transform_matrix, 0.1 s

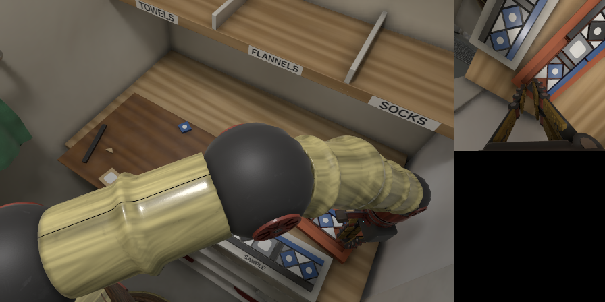R 595 -450 57, 0 2 -100, 81 58 1, 15. Base. Camera 193 -290 845, 49 27 -83, 52 -86 3
matrix: -0.582 0.813 0.003 0.595 0.813 0.582 0.018 -0.450 0.012 0.013 -1.000 0.057; gripper: 0.015
base: 0.000 0.000 0.000

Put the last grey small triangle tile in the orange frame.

matrix: -0.560 0.828 -0.002 0.593 0.828 0.560 0.004 -0.455 0.004 0.001 -1.000 0.054; gripper: 0.012
